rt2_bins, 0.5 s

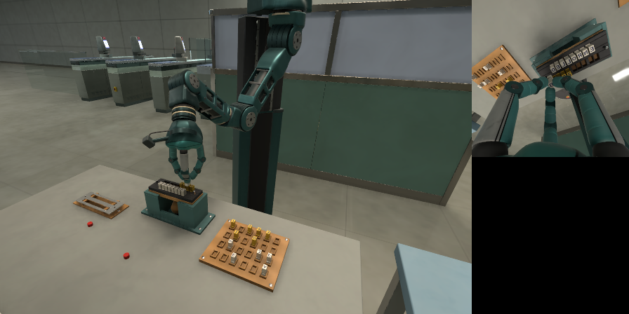R 371 -431 160, 0 -1 -100, -97 24 0, 9, tips 0 -13 152, 11 7 153, -11 6 153. Base. Camera 938 -493 486, -85 30 -43, 33 94 2

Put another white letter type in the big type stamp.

0 93 111 118 129 127 128 255 128 128 128 128 128 128 128 128 128 128 128 128
